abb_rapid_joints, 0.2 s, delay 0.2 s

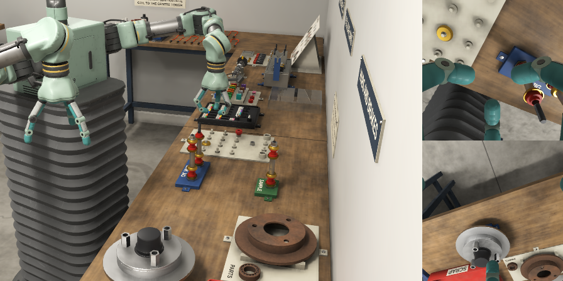R joints 110 69 -84 116 -126 138 120, 383 -368 284, 0 0 -100, 54 84 0, 142, tips 0 -82 147, 71 41 147, -71 41 147. L joints 104 45 -103 105 -112 101 13, 488 233 170, 0 -1 -100, 97 -24 0, 41, tips 0 29 133, 24 -14 133, -24 -14 133. Torso joints 405. Base. Camera 1246 -1190 776, -43 81 -40, 87 49 3
T_ROB_R: MoveAbsJ [109.7,69.5,-84.3,116.1,-125.6,138.3,120.0], vmax, fine, tool0;
T_ROB_R: g_MoveTo 142.1;
T_ROB_R: Set_thumb [0.0,-81.8,146.7];
T_ROB_R: Set_index [70.7,40.8,146.7];
T_ROB_R: Set_middle [-70.7,40.8,146.7];
T_ROB_L: MoveAbsJ [104.0,45.1,-103.5,104.7,-112.4,101.0,13.0], vmax, fine, tool0;
T_ROB_L: g_MoveTo 41.0;
T_ROB_L: Set_thumb [0.0,29.0,132.8];
T_ROB_L: Set_index [24.5,-14.0,132.6];
T_ROB_L: Set_middle [-24.4,-14.5,132.7];
Set_torso [404.6];
Set_base [0.0,0.0,0.0];

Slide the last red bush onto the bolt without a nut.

T_ROB_L: MoveAbsJ [99.8,58.0,-107.9,100.0,-115.1,95.1,-1.5], vmax, fine, tool0;
T_ROB_L: g_MoveTo 41.3;
T_ROB_L: Set_thumb [0.0,28.9,132.8];
T_ROB_L: Set_index [24.5,-14.0,132.0];
T_ROB_L: Set_middle [-24.6,-14.5,132.8];
